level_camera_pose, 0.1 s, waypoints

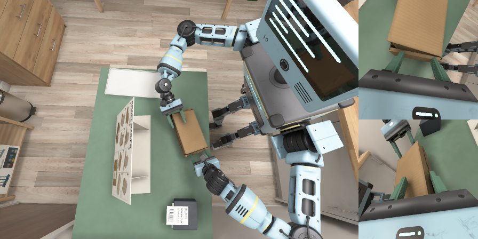R 41 829 222, 40 42 -81, -91 27 -31, 59. L 147 849 63, -20 78 59, 95 0 32, 70. Base. Camera 1770, 5 96 28, 100 -5 0
R510707305540542419409527469059 L537712266480578559595500532070 B500500500

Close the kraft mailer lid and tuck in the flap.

R509708305538543418408522469060 L537715266481578559595499532070
